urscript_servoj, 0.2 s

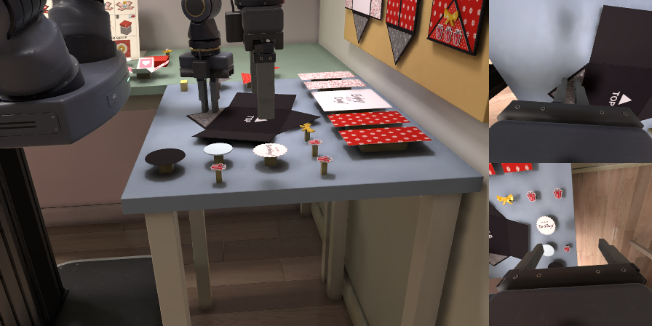R joints 16 26 2 99 -26 52 1, 449 -344 141, 0 0 -100, 0 -100 0, 110. L joints -48 58 -25 115 12 21 91, 361 23 13, 0 0 -100, 95 -32 0, 14. Torso joints 534. Camera 399 -920 313, 3 90 -43, 100 -6 -4
servoj([0.2866, 0.4516, 0.0276, 1.7365, -0.4486, 0.9098, 0.0095]) # right
rq_move(0) # right
servoj([-0.8360, 1.0106, -0.4447, 2.0019, 0.2099, 0.3724, 1.5929]) # left
rq_move(224) # left
set_torso([0.534])

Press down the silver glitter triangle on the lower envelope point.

servoj([0.2862, 0.4514, 0.0280, 1.7341, -0.4480, 0.9130, 0.0089]) # right
servoj([-0.8385, 1.0199, -0.4438, 2.0017, 0.2123, 0.3655, 1.5966]) # left
